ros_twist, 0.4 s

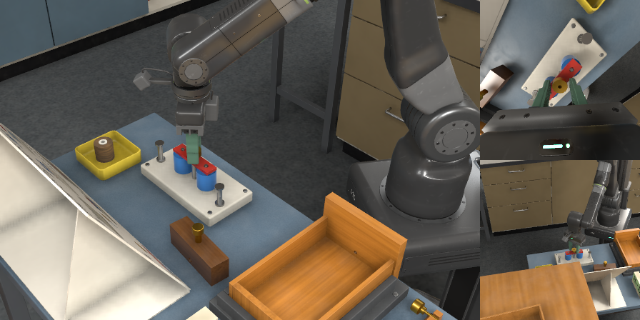R 495 -89 940, 0 1 -100, -22 -98 -1, 35. Camera 586 826 1641, -15 -77 -62, -98 18 1

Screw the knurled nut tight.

twist: {linear: {x: 0.001, y: 0.001, z: 0.000}, angular: {x: 0.00, y: 0.00, z: -0.04}}
gripper: {position: 0.015}
